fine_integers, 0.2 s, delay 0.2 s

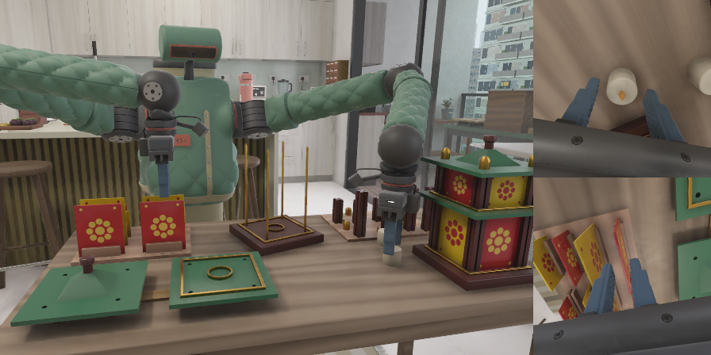R 665 -107 908, 0 0 -100, 100 -6 0, 20. L 838 352 804, 0 0 -100, -69 72 0, 54. Camera 1490 -108 1115, -94 26 -22, 27 96 1
66518,-10660,90791,22827,21562,-12,1967,83799,35163,80450,-11738,29126,52,5367

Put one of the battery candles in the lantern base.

66501,-10668,90807,22828,21562,-10,1967,83808,35202,79275,-11736,29117,53,5367
